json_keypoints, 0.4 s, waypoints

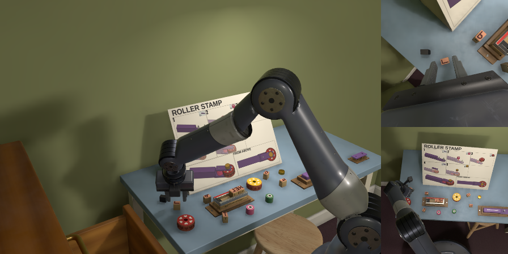R 588 58 50, 24 -33 -91, -78 -62 1, 39. Base. Camera -54 778 743, 57 -70 -42, -78 -63 0
{"arm": {"points": [558.7, 97.9, 159.6, 611.1, 76.4, 49.8, 565.0, 39.9, 50.7]}, "base": [0.0, 0.0, 0.000]}

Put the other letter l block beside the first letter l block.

{"arm": {"points": [564.5, 90.8, 140.3, 617.0, 69.7, 30.5, 571.2, 32.8, 31.4]}, "base": [0.0, 0.1, 0.000]}
